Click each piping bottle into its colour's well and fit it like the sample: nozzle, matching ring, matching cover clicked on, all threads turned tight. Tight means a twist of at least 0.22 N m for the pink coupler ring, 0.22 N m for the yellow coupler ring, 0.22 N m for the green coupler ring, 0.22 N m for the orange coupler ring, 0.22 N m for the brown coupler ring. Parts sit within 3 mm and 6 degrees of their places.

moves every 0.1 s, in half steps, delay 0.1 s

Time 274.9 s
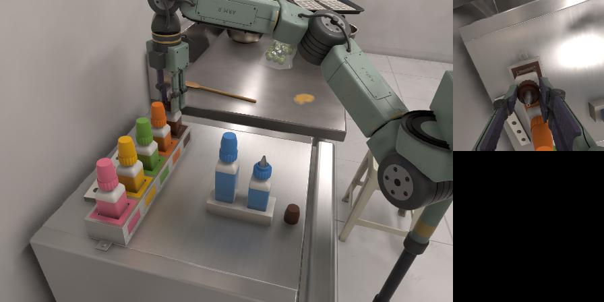C535 R471599443500600500586500450037e559558448

R500502500500412500500
R500502500500396500500
R501502498500392500500
R500500500500390500500
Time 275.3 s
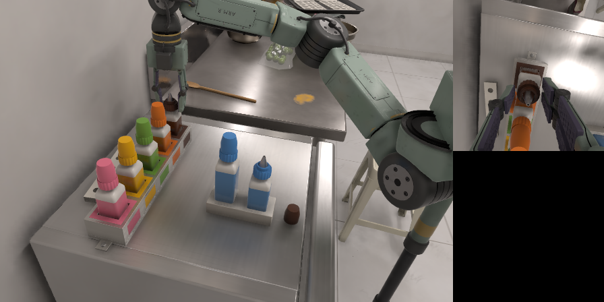C535 R471599443500600500599500512044e558562449

R500500500500394500500
R500500500500392500500
R500500500500392500500
R500500500500394500500
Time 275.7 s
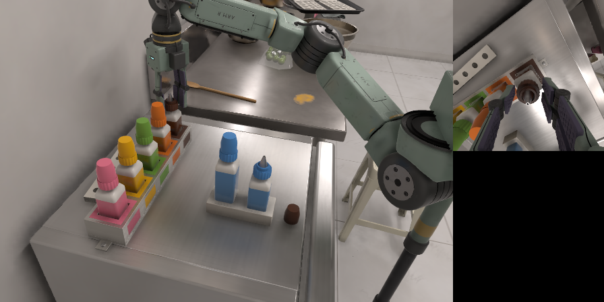C535 R471599443500600500560500580044e557565450

R500500500500394500500
R500500500500392500500
R500502500500390500500
R500500500500392500500e497506501
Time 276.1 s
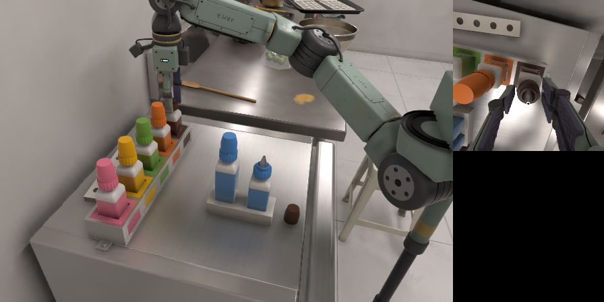C535 R471599443500600500484500599044e556568451

R500500500500392500500e501494498
R500500500500392500500
R500500500500392500500
R500500500500392500500
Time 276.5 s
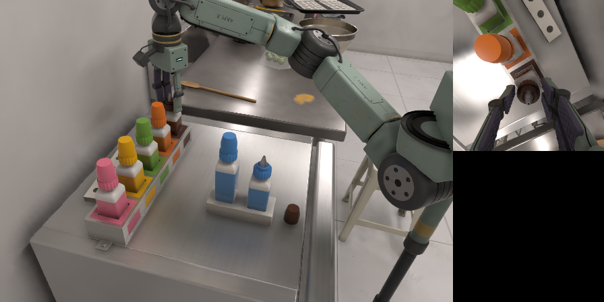C535 R471599443500600500417500556044e555569451

R500500500500394500500e504490498
R500500500500394500500
R500498500500392500500
R500500500500392500500
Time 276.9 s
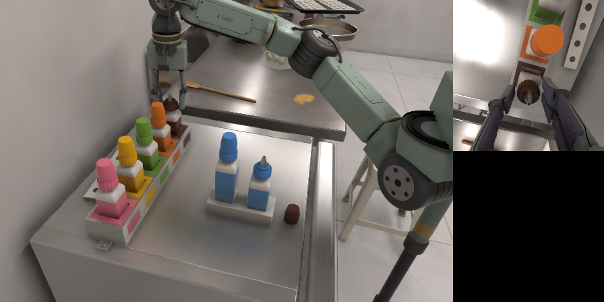C535 R471599443500600500402500479044e555569451

R500500500500392500500e506492499
R500500500500394500500
R500500500500404500484
R500502500500444500500
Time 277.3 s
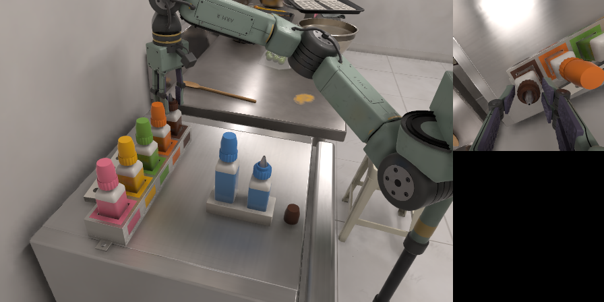C535 R471599443500600500447500415044e555569451

R500500500500498500500
R500498500500552500500
R500498500500590500500
R500498500500602500500
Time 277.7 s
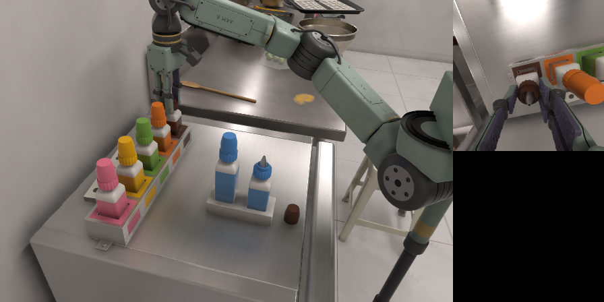C535 R471600443500600500438500421034e556568451

R500498500500608500492e506478494
R500498500500606500500
R500498500500608500500
R500498500500606500500
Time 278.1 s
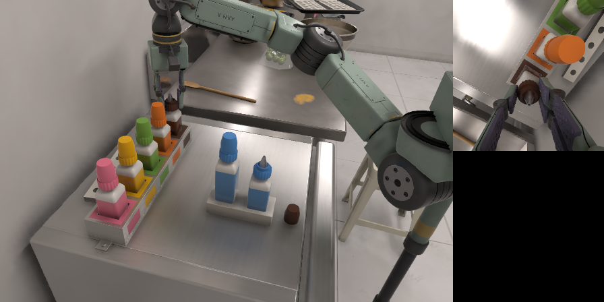C535 R471600443500600500401500490034e557564450

R500498500500606500500
R500498500500606500500
R500498500500608500500
R500496500500608500500
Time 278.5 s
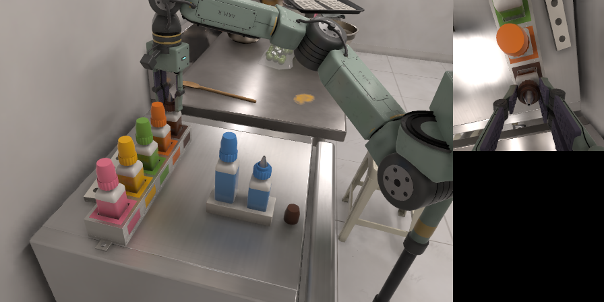C535 R471600443500600500424500565034e559561449

R500496500500606500500
R502496501500608500500e499492497
R502496501500606500500
R502496501500606500500e499494497
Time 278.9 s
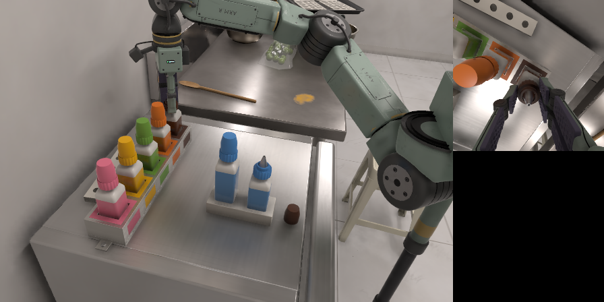C535 R471600443500600500493500600034e559558448

R502496501498608499500e494506501
R502496501498608499500
R502496501500608500500e498500499
R502496501500606500500e499504502
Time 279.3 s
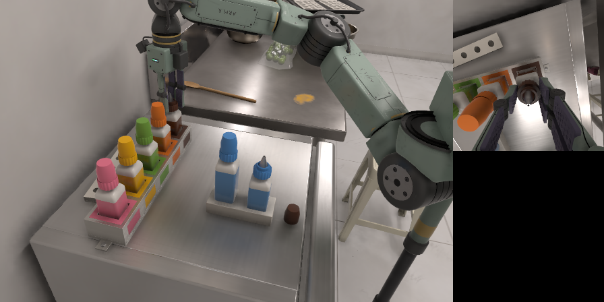C535 R471600443500600500566500575034e559558448

R502496501500608500500
R502496501500608500500e500502500
R502494501500604500500
R502494501500592500500
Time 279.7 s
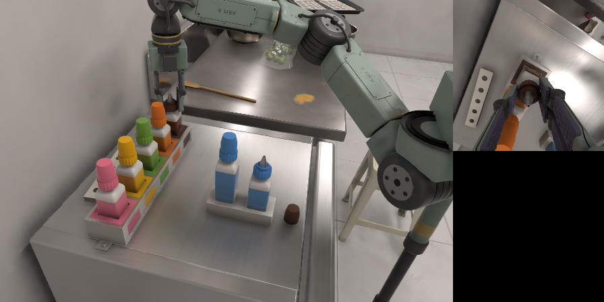C535 R471600443500600500600500504034e559558447

R502494501500578500500e502490497
R501494498500560500500e499504502
R499494497500546500500e495512504
R499496497500528500500
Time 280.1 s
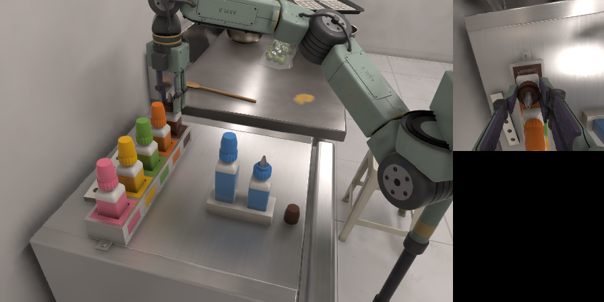C535 R471600443500600500589500455034e559559448

R500496500
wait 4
R503492499
hold
hold
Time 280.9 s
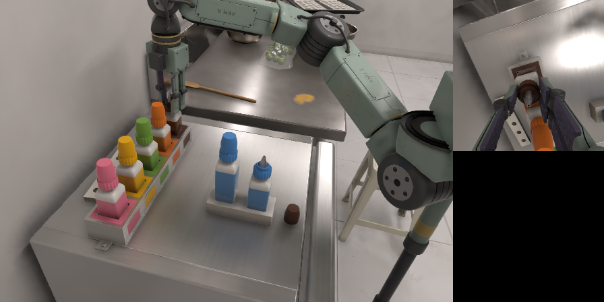C535 R471600443500600500585500447034e559559448

R503492499499514502500
R502492501499526502500
R502492501500522500500
hold
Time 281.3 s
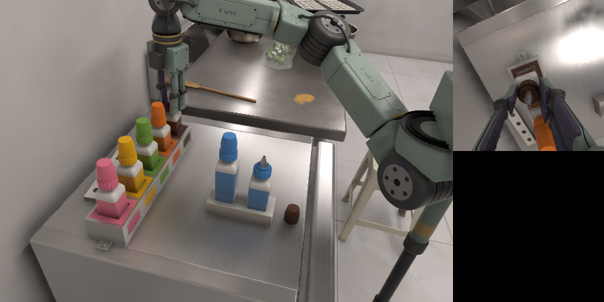C535 R471600443500600500579500439034e559558448

R503492499
hold
R500498500500500500500
hold
hold
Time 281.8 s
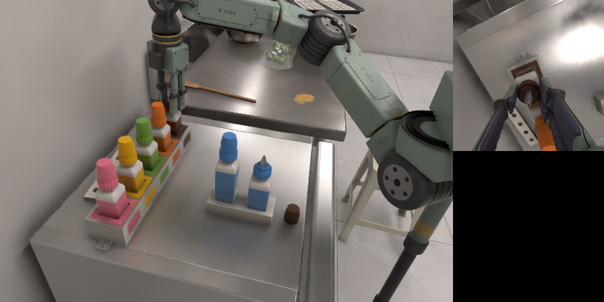C535 R471600443500600500579500438034e559558448

hold
R502498501500500500510
hold
hold
hold
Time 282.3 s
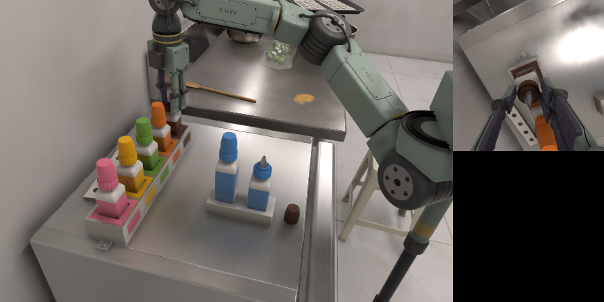C535 R471600443500600500579500438044e559558448

hold
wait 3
R498504499500502500500
hold
R498502499500502500500
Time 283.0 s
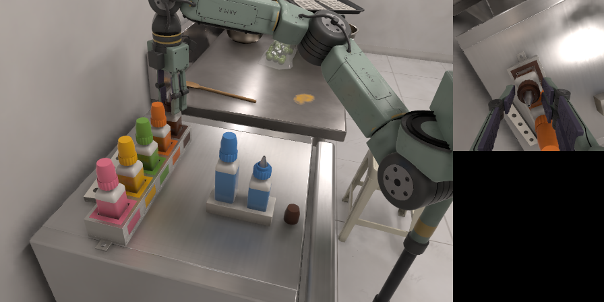C535 R471600443500600500578500437044e559558448

hold
hold
R503470499500494500500
R503440499500486500500
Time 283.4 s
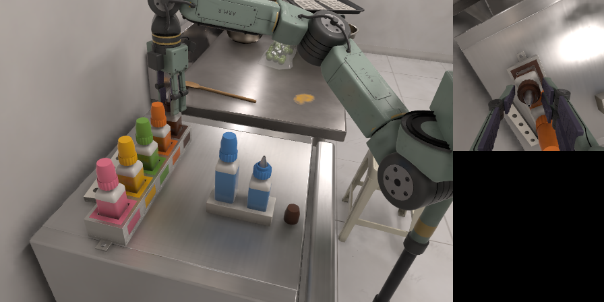C535 R471600443500600500578500437044e559558447

R501428498500482500500
R505432496500480500500
R522448476501478498500
R543464454501476498503
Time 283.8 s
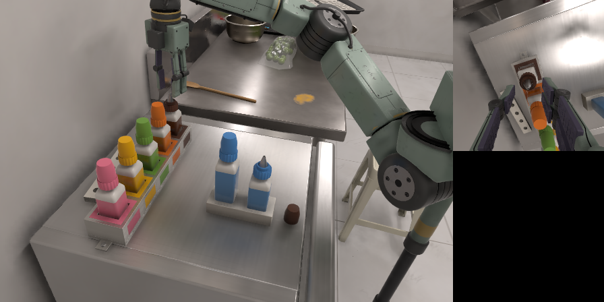C535 R472585442500600500586500449044e558552443

R559480435500478500503e544494520
R570486426500478500500e546508528
R575490422498478499500e545504523
R576492420498478499500e544496516
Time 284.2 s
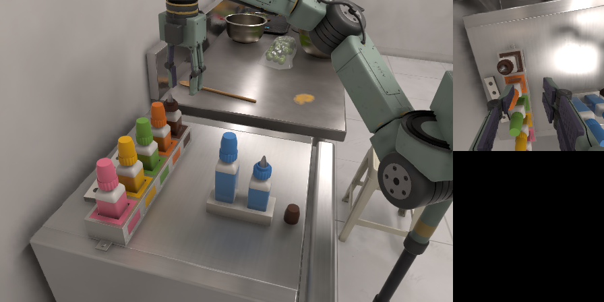C535 R485580428499600501593501464047e568551448

R576492420498478499500e540494511
R573492421498478499500
R573494421499478497500
R576494420499478497500
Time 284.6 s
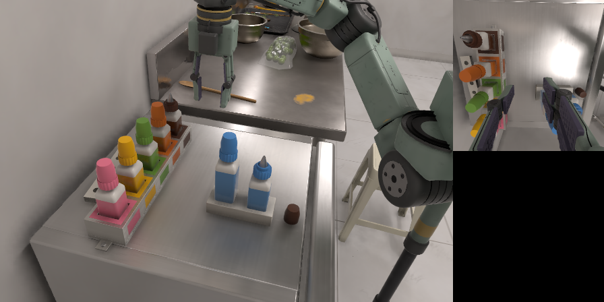C535 R501579410499600501598501481047e577549449

R575492422497478498500
R573492421497478498500e512496500
R573496421498478499500e504496498
R569502423499478497500
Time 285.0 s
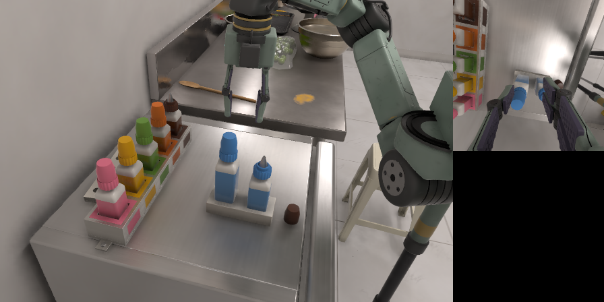C535 R516577393499600501600501497047e580548449

R561514432499478497500
R551530445498478499500
R537548459498478499500
R523560474497478498500
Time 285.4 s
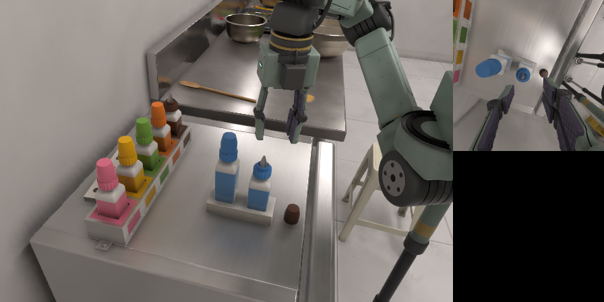C535 R529581379499600501599501514047e579548449

R511558486497480498500e482534517
R505546496498484499500e483532516
R501526498
R500510500500498500500
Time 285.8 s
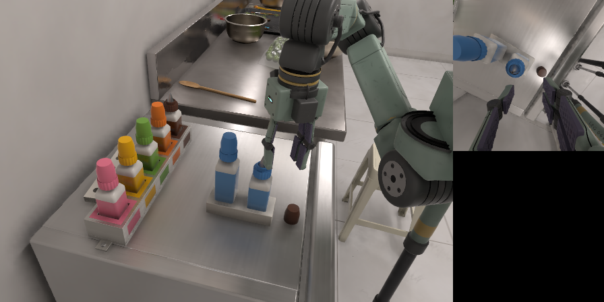C535 R531592377500600500596500527047e576554452

R500500500
hold
hold
hold
B496498500
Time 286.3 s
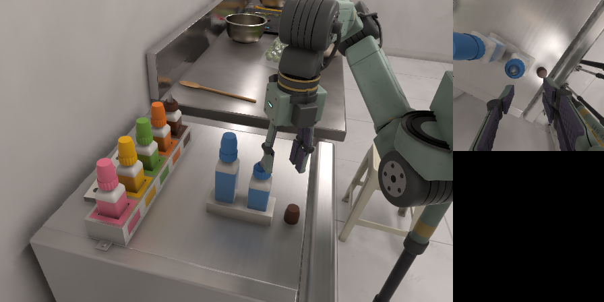C535 R531593377500600500596500527047e576554452

B487493500
B477488500
B475487500
B483491500
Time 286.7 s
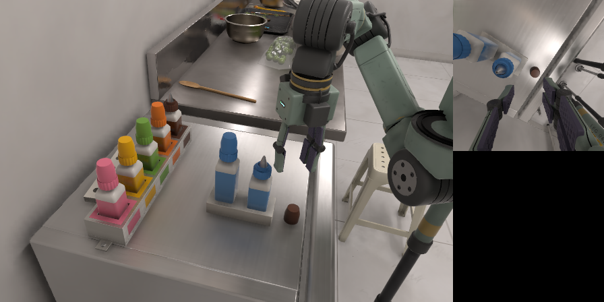C535 R540593379500600500596500527047e585554454

hold
hold
hold
hold
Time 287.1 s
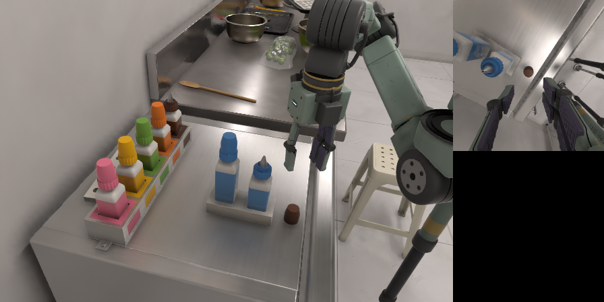C535 R541593379500600500596500527047e587554454

hold
R500504500
R500520500
R500538500
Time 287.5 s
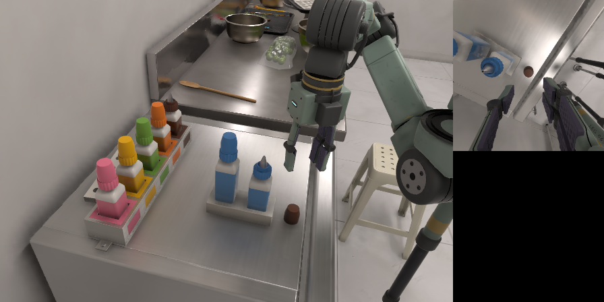C535 R541595379500600500596500527047e587554454

R500560500
R500576500
R500576500e492530514
R500564500
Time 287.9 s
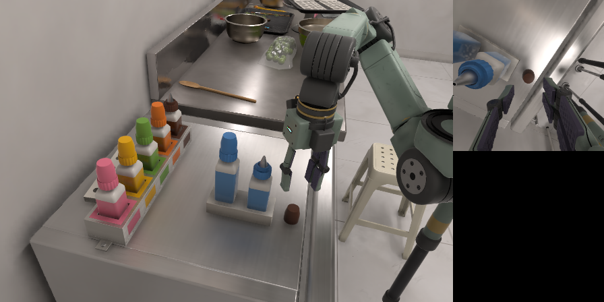C535 R541609379500600500596500527047e586559457

R500550500
R500536500
R500518500500500500500
hold
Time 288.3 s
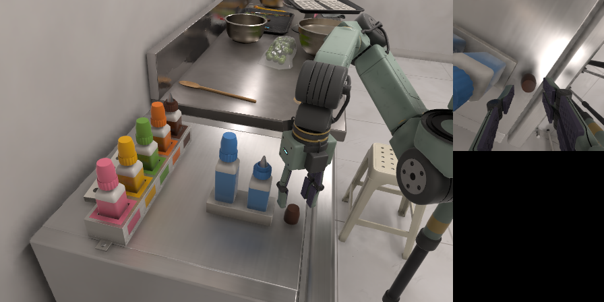C535 R541618379500600500596500528047e585562458

hold
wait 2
R500520500
R500540500
R499542502
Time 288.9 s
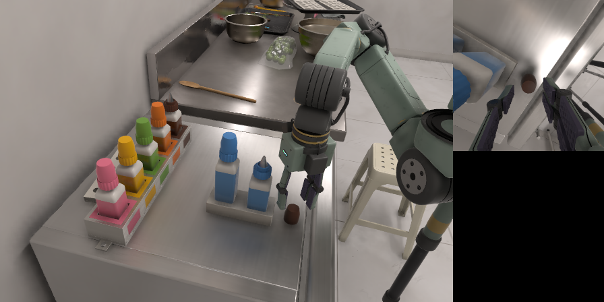C535 R541620379500600500596500527047e584563458

R500532500
R500520500
R500512500
hold
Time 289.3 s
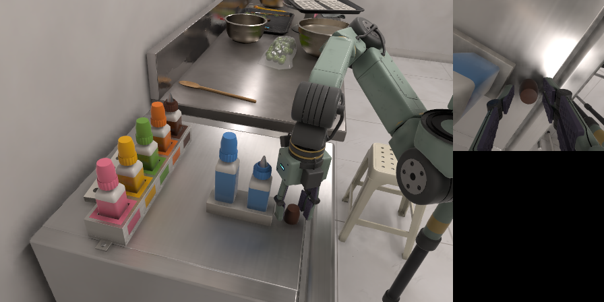C535 R541627379500600500596500527047e584564459

hold
R500498500500500500460
R500500500500500500460
R500502500500500500460
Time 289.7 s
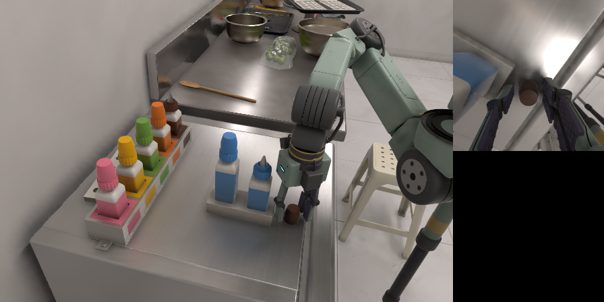C535 R541627379500600500596500527045e584564459

R500502500500500500460
R500500500500500500466
hold
hold
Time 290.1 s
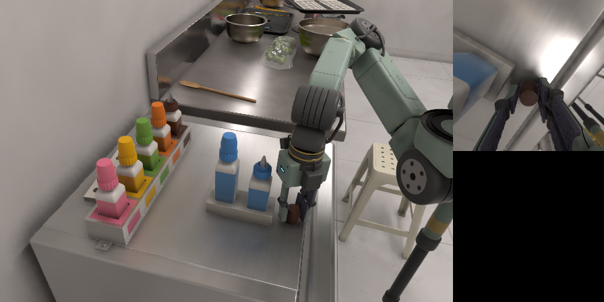C535 R541627379500600500596500527030e584564459

hold
hold
hold
hold
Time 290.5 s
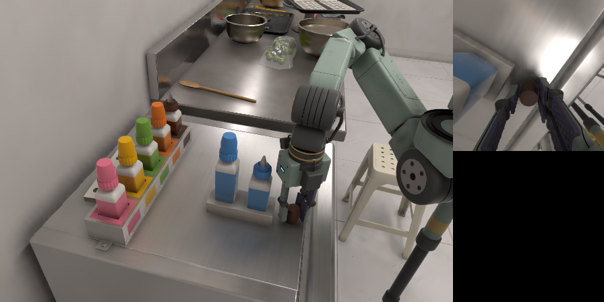C535 R541627379500600500596500527030e584564459

hold
R500472500
R500442500e507486497
R500416500e507480493
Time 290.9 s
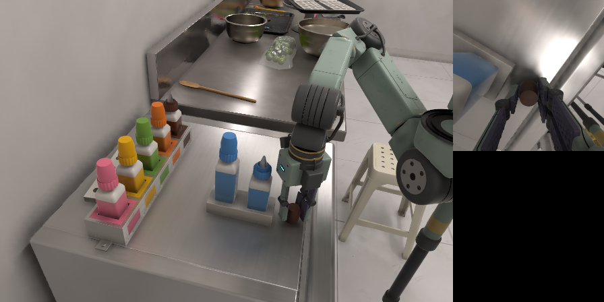C535 R541623379500600500596500528030e585562458

R500398500e507472488
R499392502
R496392502
R490406508
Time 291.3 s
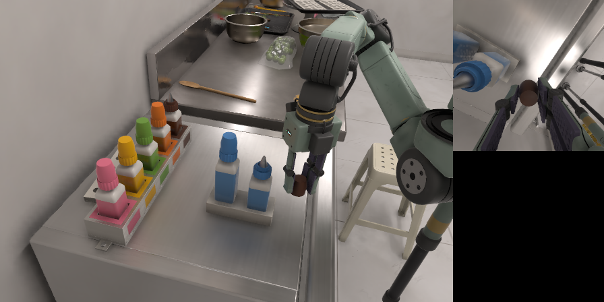C535 R541601379500600500596500527030e587556455

R479420518
R467438531e493492493
R453454541e488502497
R440470552e486508500
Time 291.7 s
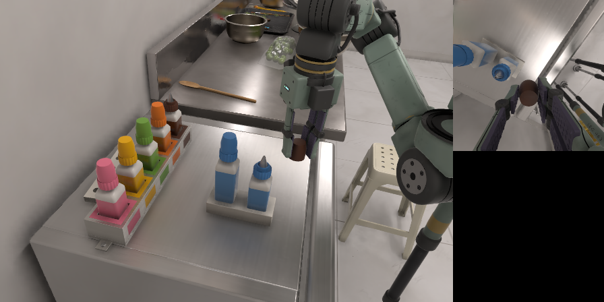C535 R536585384500600500596500528030e586553453

R429482562e482512503
R422492569e479516503
R421498571e478516501
R420498573e473514498
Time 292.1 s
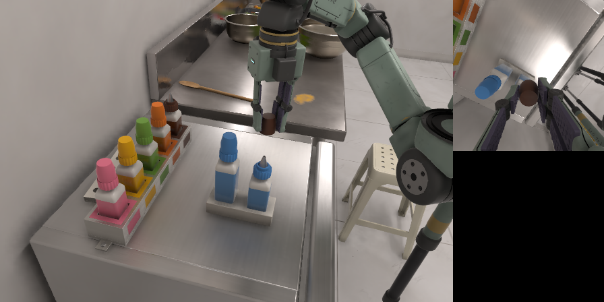C535 R520582398501600499596499528030e581556454

R420498573e470512495
R417498573
R417498573
R419496574
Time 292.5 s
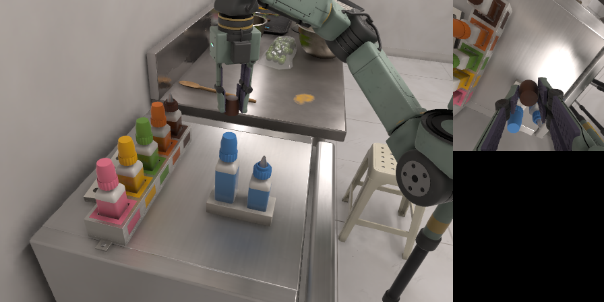C535 R503581414501600499596499528030e573558452

R420496573
R417498573
R417498573
R421500571
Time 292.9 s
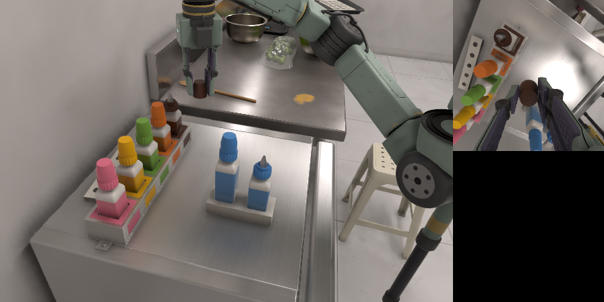C535 R485580430501600499596499527030e562559446

R428504563
R445512546
R465516530
R482512517
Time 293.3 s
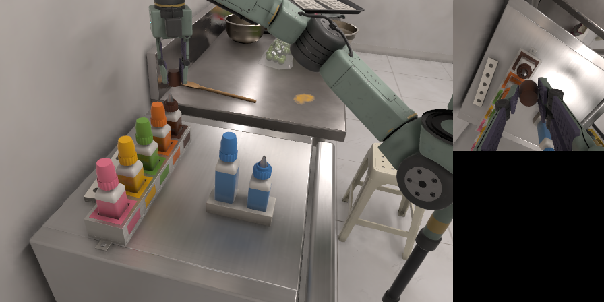C535 R472581442501600499596499527030e552560439

R494504506
hold
hold
R498520499
